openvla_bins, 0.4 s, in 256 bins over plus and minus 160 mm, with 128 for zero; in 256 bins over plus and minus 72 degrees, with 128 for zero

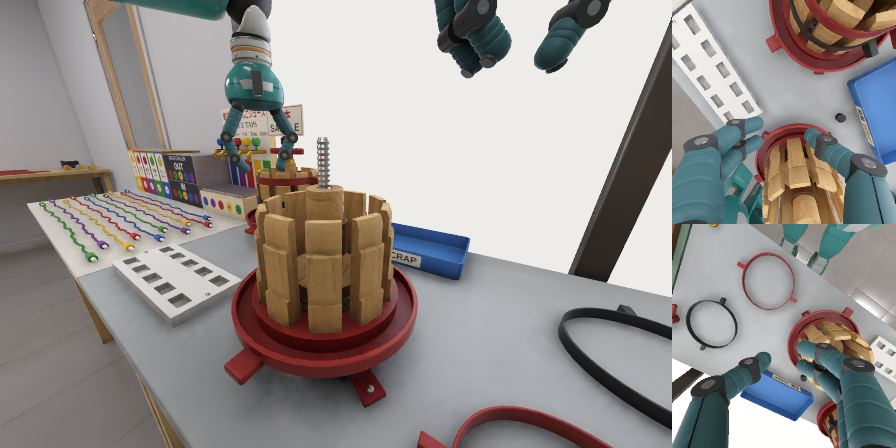R 116 -115 142, 0 94 34, -100 0 0, 27, tips 0 -23 145, 12 22 146, -12 21 146. L -131 -109 402, -1 94 34, 92 -13 38, 44, tips 0 31 145, 12 -30 147, -12 -31 146. Base. Head 27 20. Camera 254, 0 -94 -34

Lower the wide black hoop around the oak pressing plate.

128 128 128 128 128 128 56 128 128 128 128 128 128 128 128 128 128 128 128 128 128 128 90 128 128 128 128 128 128 128 128 128 134 120 123 128 128
